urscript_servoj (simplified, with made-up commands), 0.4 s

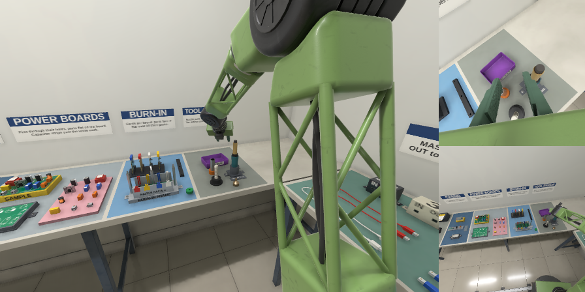R joints -8 13 109 -52 27 67, 823 20 956, 66 -27 -71, -33 -94 5, 42. Torso joints 288. Base. Head -10 22. Camera 32 179 1248, 91 -16 -37, -17 -99 0
servoj([-0.1379, 0.2201, 1.9097, -0.9143, 0.4627, 1.1778])
rq_move(152)
set_torso([0.288])
set_base([0.000, 0.000, 0.0000])
set_head([-0.1723, 0.3822])

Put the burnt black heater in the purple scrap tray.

servoj([-0.1127, 0.1813, 1.9933, -1.3621, 0.5007, 1.7161])
set_head([-0.1752, 0.3823])
